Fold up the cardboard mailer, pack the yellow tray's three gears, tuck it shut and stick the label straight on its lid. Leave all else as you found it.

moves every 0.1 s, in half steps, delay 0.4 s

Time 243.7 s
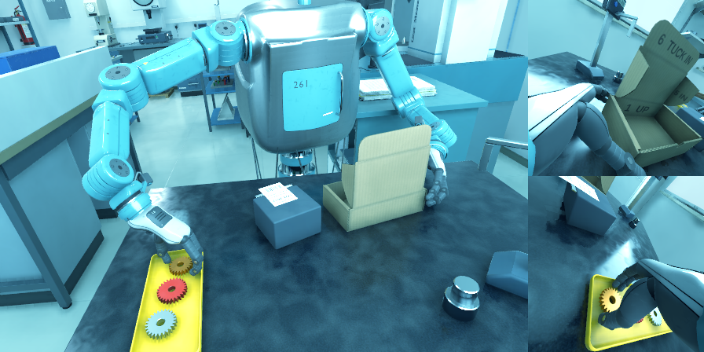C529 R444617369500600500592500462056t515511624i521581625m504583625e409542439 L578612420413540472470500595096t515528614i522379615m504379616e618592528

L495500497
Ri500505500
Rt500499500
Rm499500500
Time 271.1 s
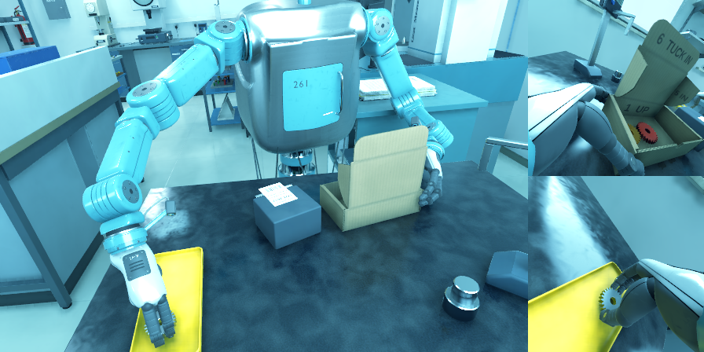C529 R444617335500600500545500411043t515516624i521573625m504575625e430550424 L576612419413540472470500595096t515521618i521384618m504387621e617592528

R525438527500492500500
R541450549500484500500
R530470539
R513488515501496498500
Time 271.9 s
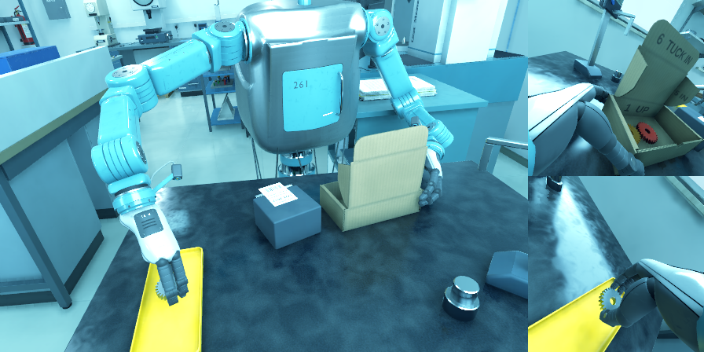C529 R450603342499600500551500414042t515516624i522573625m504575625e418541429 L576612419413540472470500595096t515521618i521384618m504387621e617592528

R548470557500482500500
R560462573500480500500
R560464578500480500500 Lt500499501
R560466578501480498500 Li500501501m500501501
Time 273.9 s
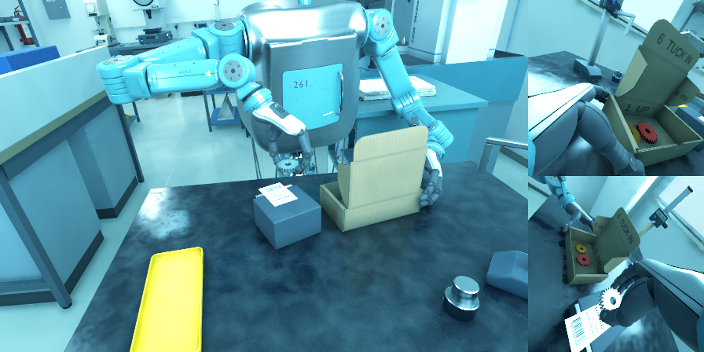C529 R507582408500600499587500451042t515516624i521573625m505575625e412536433 L576612419413540472470500595096t515522618i521383617m504386621e617592528

R594534517498494499500e595534464
R592542502e592538475 Lt500498501m500501501
R587548491500498500500e585536485
R575558483500498500500e572536493 Li500502501
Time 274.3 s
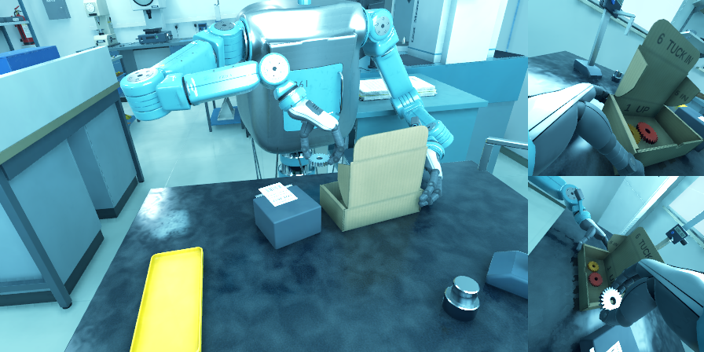C529 R526585417500600500591500458042t515516624i521573625m505575625e429543422 L576612419413540472470500595096t514522618i521383618m504386621e617592528

R563564479e555534500
R536572480
R515574483 Lt500499501i500501501
R502566487
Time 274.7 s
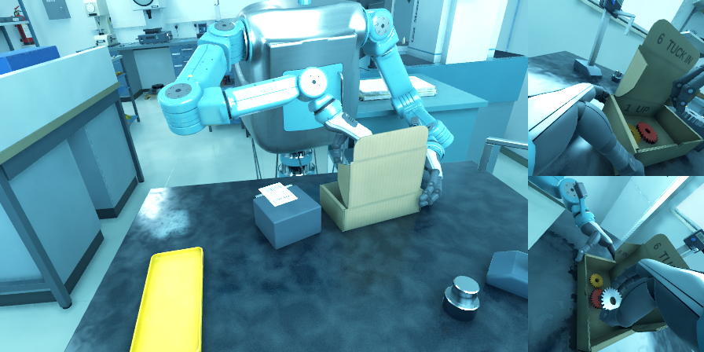C529 R545595417499600500592501460042t515516624i521573625m505575625e449550415 L576612419413540472470500595096t514522618i521383618m504386621e617592528

R500550491 Lt501499500m500500499
R498528495
hold
R498502499500500500500
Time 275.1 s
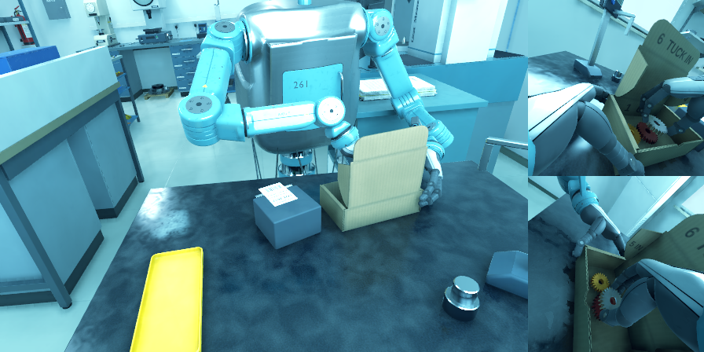C529 R552610414499600500592501460042t515516624i521573625m505575625e457557417 L576612419413540472470500595096t514523618i521383618m504386621e617592528

hold
R498504499t501513498i499492499m500495499
Rt500504500i500497500m500498500
Rt500499500i500501500m500501500
Rt500499500i500501500m500502500
Rt500499500i500502500m500502500
R498500499t500498500i500503500m500503500 Lt499500500
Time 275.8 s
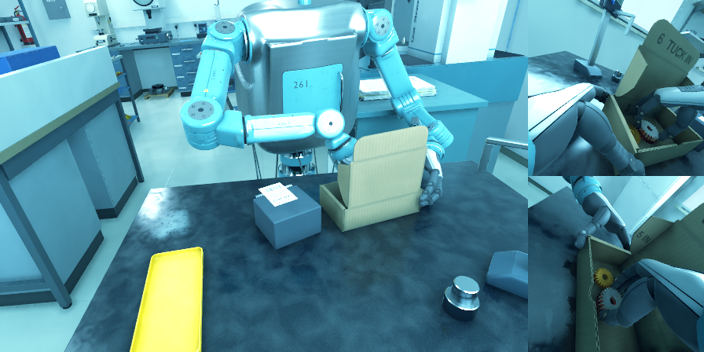C529 R553615413500600500592500461042t515516624i521573625m505574625e457561418 L576612419413540472470500595096t515522617i521383618m504386620e617592528

Rt500495500i500508500m500506500
Ri500508500m500506500
Rt500498500i500507500
Ri500503500
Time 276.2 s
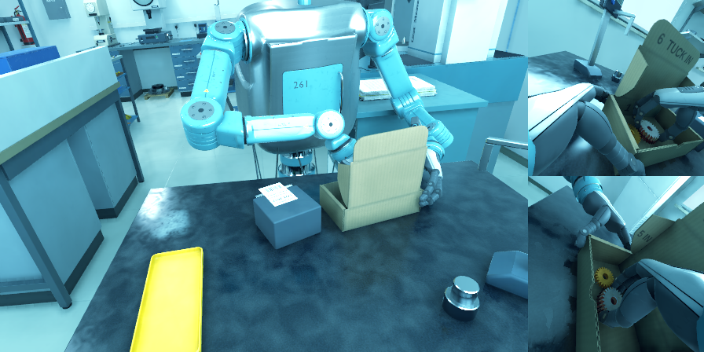C529 R553616413500600500592500461047t515514624i521575625m504577625e457561418 L576612419413540472470500595096t515522617i521383618m504386620e617592528

R500496500i500501500 Lt500499501
R498472504
R498442508
R498420514e497462483
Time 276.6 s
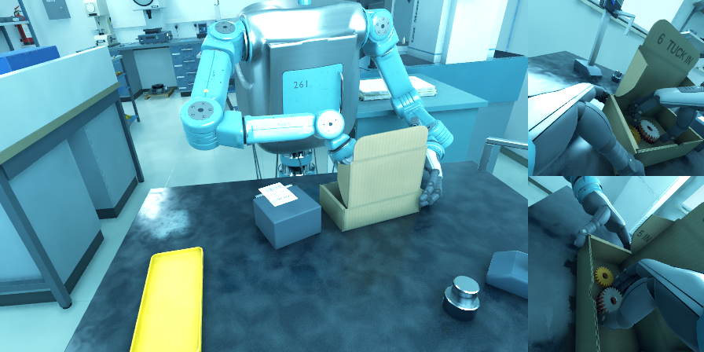C529 R552615413500600500592500461058t515510624i521583625m504583625e457561418 L576612419413540472470500595096t515522617i521383618m504386620e617592528

R497408516498504499500e500456482
R496404518493510497500e502460486
R497402516487518494500e509466486
R497402512485522490500e515466487
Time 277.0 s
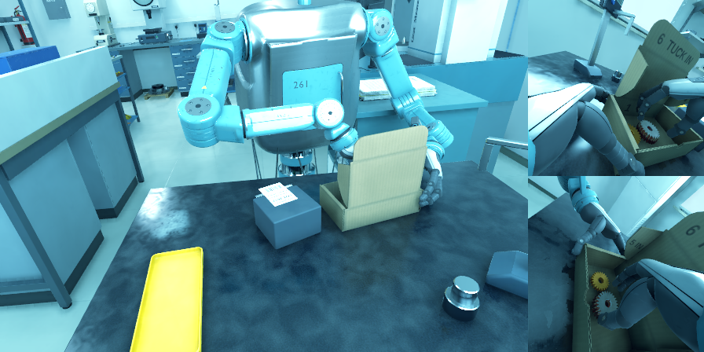C529 R552607414500600500592500461058t515510624i521584625m504583625e457558417 L576612419413540472470500595096t515523617i521383618m504386620e617592528

R497402505485522490500
R497404496484524492500
R499406484482526491500
R501416465482526491500
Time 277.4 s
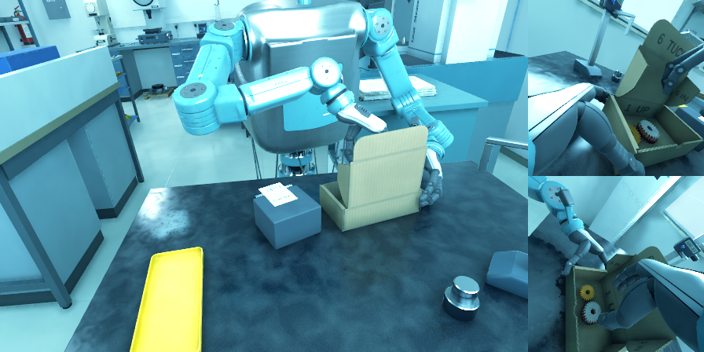C529 R551586417503600493588494452058t515510624i521584625m504583625e457550414 L576612419413540472470500595096t515523618i521383618m504386620e617592528

R505432444482524491500
R512462426485522490500e506478496
R515488418486518491500e501492498
R509502444491510496500
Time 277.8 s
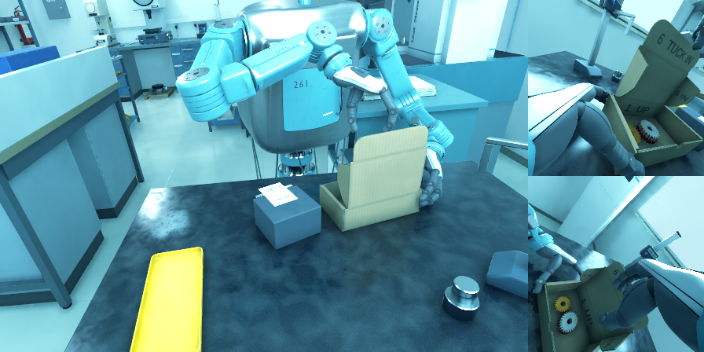C529 R551566415508598479577481439058t515510624i521584625m504583625e462542411 L576612419413540472470500595096t515523618i521383618m504386620e617592528

R503502479
hold
R500500500
R500504500t500503500i500497500m500497500 Lt500496501i500503501m500501501
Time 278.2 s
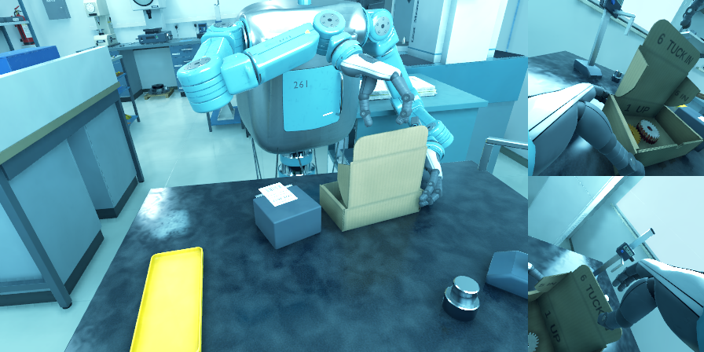C529 R553559399510594468565470431058t515510624i521584625m504583625e464537410 L576612419413540472470500595096t515523618i521383618m504386620e617592528

R500516500t500505500i500495500m500495500 Lt500490503i500507502m500504501
R501528498t500505500i500495500 Lt500482505i500512504m500507502
R501532498t500505500i500495500m500495500 Lt500478506i500514505m500509502
R500530500t500504500i500495500m500495500 Lt500478506i500514505m500509502
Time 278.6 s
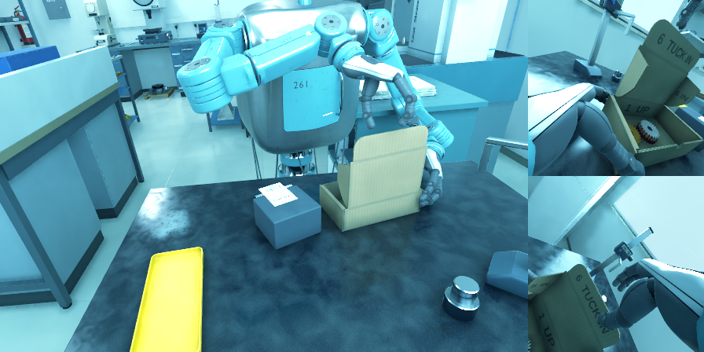C529 R554559398510594467565469431058t515510624i521584625m504583625e464537410 L576612419413540472470500595096t515523618i521383618m504386620e617592528

R500524500t500504500i500495500m500495500
R500516500t500504500i500495500m500495500
R500510500t500504500i500495500m500495500 Lt500480505i500513504
Rt500504500i500495500m500495500 Lt500481505i500512504
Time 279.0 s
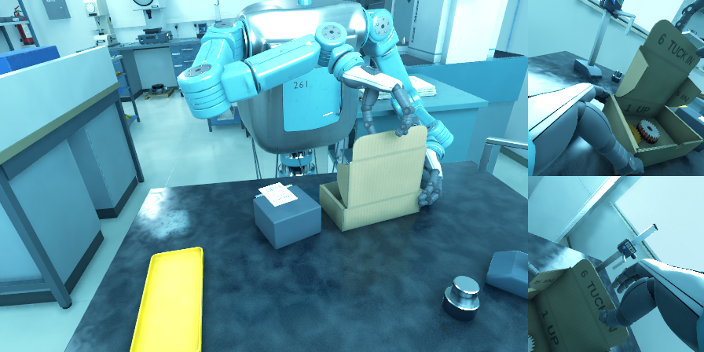C529 R554564398510594467565469431046t515516624i521578625m504577625e463540411 L576612419413540472470500595096t515519618i521386619m504388621e617592528

Rt500504500i500495500m500495500 Lt500484505i500511504
Rt500504500i500495500m500495500 Lt500485504i500510504
Rt500504500i500495500m500495500 Lt500486504i500509504m499507502
R498500499t500504500i500495500m500495500 Lt500487504
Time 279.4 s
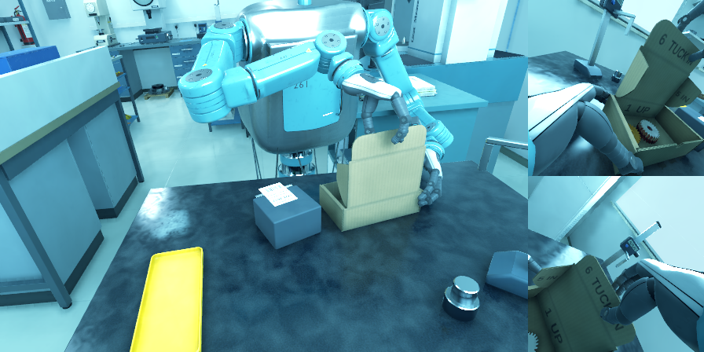C529 R554568398510594467565469431036t515520624i521571625m504571625e463543411 L576612419413540472470500595096t515518619i521386619m504388621e617592528

Rt500505500i500495500m500495500 Lt499489503i500509503
R500502500t499505500i500495500m500495500 Lt499490503i500508503m500507501
Rt499505500i500495500m500495500 Lt499491502i500506502m500506501
Rt500505500i500494500m500495500 Lt500492502
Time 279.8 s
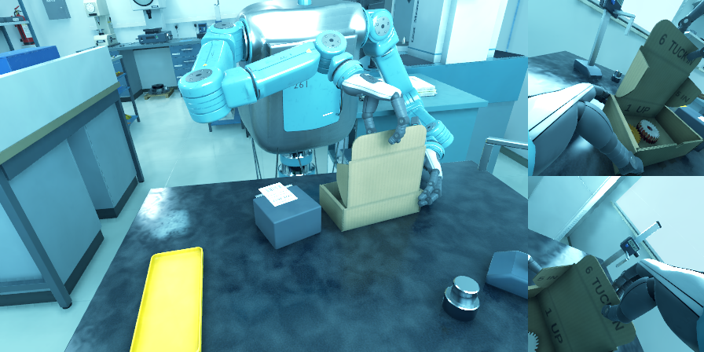C529 R554568398510594467565469431026t516524624i521566625m504565625e463543411 L576612419413540472470500595096t515518619i521386619m504387621e617592528

Rt500505500i500494500m500495500
Rt500505500i500494500m500495500 Lt499492503i500508504m499508502
R500502500t500505500i500494500m500495500 Lt499490503i500509504
Rt500501500i500497500m499500500 Li500510504
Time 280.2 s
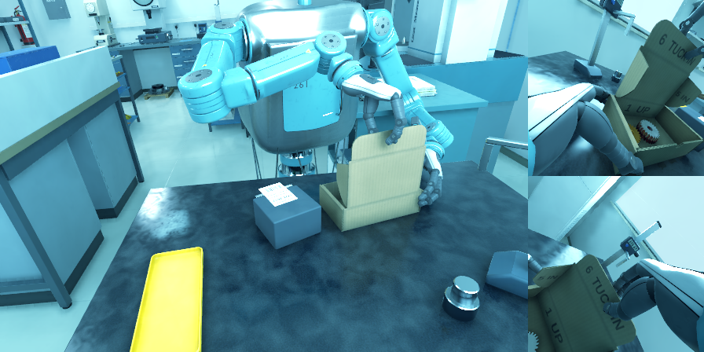C529 R554568398510594467565469431014t515530624i521559626m505559625e463543411 L576612419413540472470500595096t515518619i521385618m504387621e617592528

Rt501510497i499493497m500498499 Lt500490503i500508503
Rt502520492i499486493m500496497 Lt500492503
Rt503527489i498483492m501493496 Lt500493502i501506502m500507501
Rt502524490i498484492 Lt499493502
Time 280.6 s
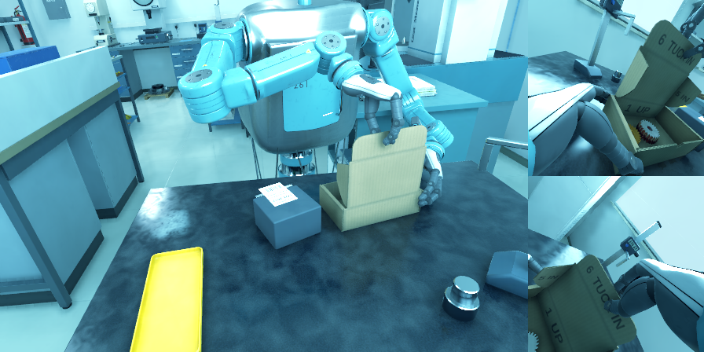C529 R554568398510594467565469431005t515534625i521555627m504553625e463543411 L576612419413540472470500595096t515519619i521385619m504388622e617592528

Rt502523490i499482491m500496498 Lt499493502i501505502m500506501
Ri503482492
Lt499492503i500507503m499508502
R500500500500500500500t499521491
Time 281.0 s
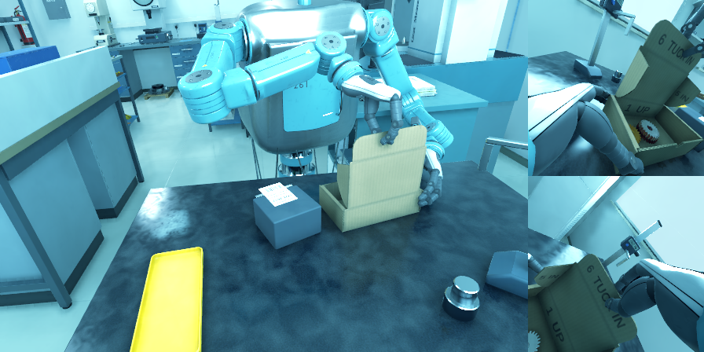C529 R554568398510594468565469431000t516538623i518553625m505549623e463543411 L576612419413540472470500595096t515519619i521386618m504388622e617592528

R501502503498500499500
R498504513485500495500
R493510523470500492500
R492516525463498489500e494524508 Lt499492502i501505502m500506501
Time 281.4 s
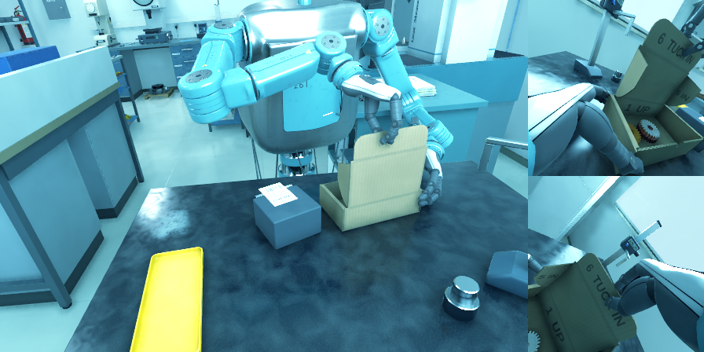C529 R553568398510594467565469430000t518539623i521553625m504548622e463543411 L576612419413540472469500595096t515519619i521385618m504388622e617592528

R498520519463498489500 Lt499493502
R500528509465498490500
R504534502467498491500t498520491
R505542494466498492500t501522491i499482492 Lt499493502i501507503m500508502
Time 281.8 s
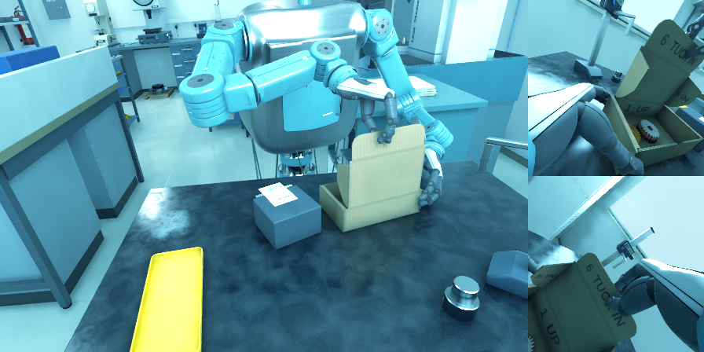C529 R552569400513588454563457435000t517539623i521553625m504548622e462545412 L576612419413540472469500595096t515520619i521386618m504388622e617592528

R508550488468500493500e501532512 Lt499492502
R509554482470500494500
R509552478471498495500 Lm500509502
R510548476474498494500 Li501508503m500510502
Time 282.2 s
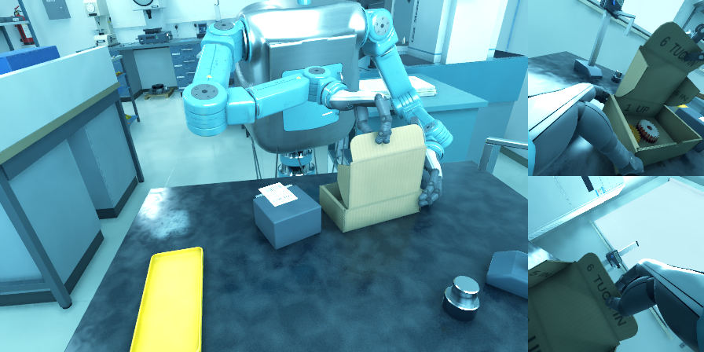C529 R552570401521571433558436450000t517540623i521554626m504549623e461551414 L575612419413540472469500595096t515519619i521385618m504387621e617592528

R510548476476500495500 Lt498492503
R510546476479500497500 Lt498490503i501510504m500511502
R508542479484498497500
R503532488492498498500 Lt498490503i500508503
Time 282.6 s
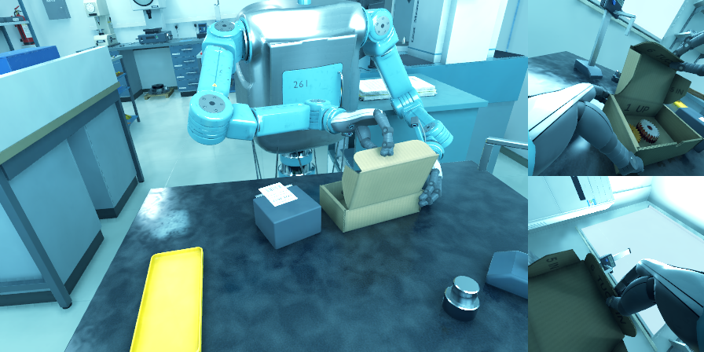C529 R554577396525552418553422467000t516541623i516555626m504551623e462557416 L576612419413540472469500595096t515518619i521385618m504387622e617592528

Li500507503m499509502
hold
R500514504
R499512506505500504500t501516493i503484494m501495498 Lt499492503i501506503m500508502
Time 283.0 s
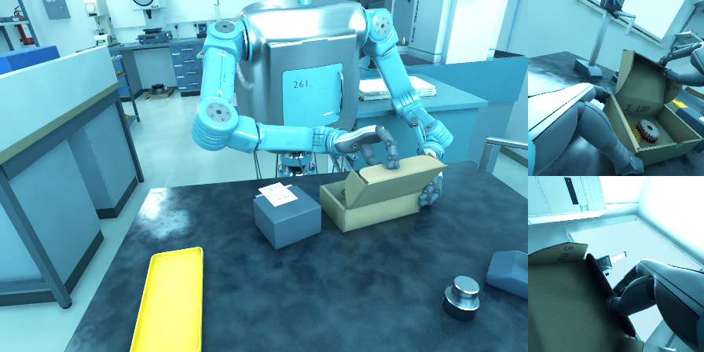C529 R556582391527536411549415480000t516540623i516555626m504551624e463562418 L576612419413540472469500595096t515519619i522386618m504388622e617592528

R498498517513500506500t500505498i501495498m500498499e498490495
R495484529521500508500t500499500i499500500m500501500e495484491 Lt499492502m500507501
R496474536522500509500i499501500e495484491 Lt499493502i501505502m500506501
R497470534522500509500t500498500i499501500m500502500e499484493 Lt499494502m500505501
